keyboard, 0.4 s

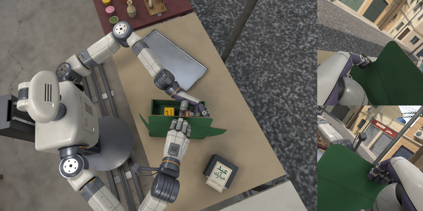R 30 728 144, 16 83 54, 22 -56 80, 63, tips 15 7 124, 21 83 126, 4 87 125, -12 87 122, -27 89 109. L 110 781 190, 8 23 -97, -100 3 -7, 96, tips 14 13 123, 24 -106 124, 6 -106 125, -10 -40 66, -22 -39 60. Base. Camera 1029, -4 95 32, 100 4 0

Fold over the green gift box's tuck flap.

R> d1 f11 w31 k8 j2 z4 index 1 3 0 L> f7 s1 thumb 1 -1 0
